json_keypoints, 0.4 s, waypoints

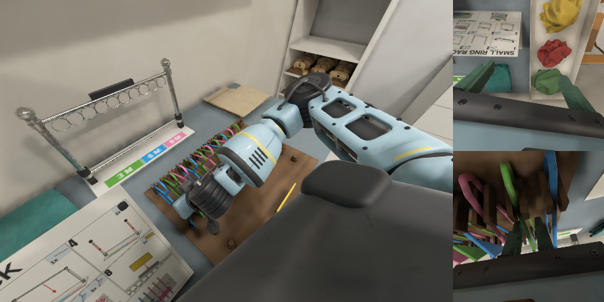R 481 -103 45, 62 15 -77, -22 98 1, 22. L 315 443 461, 0 0 -100, 0 100 0, 110. Base. Head -37 47. Camera 189 -48 538, 54 -41 -73, -61 -80 0
{"right": {"points": [406.4, -120.8, 137.0, 485.6, -124.0, 44.5, 476.4, -82.7, 44.8]}, "left": {"points": [314.2, 443.2, 581.2, 314.5, 508.3, 461.3, 314.6, 378.3, 461.2]}, "base": [0.0, 0.0, 0.000], "head": [-0.651, 0.819]}

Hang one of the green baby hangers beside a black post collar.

{"right": {"points": [406.2, -120.3, 136.7, 483.1, -112.6, 44.4, 478.7, -92.7, 44.6]}, "left": {"points": [314.0, 443.2, 581.3, 314.4, 508.3, 461.4, 314.4, 378.3, 461.3]}}
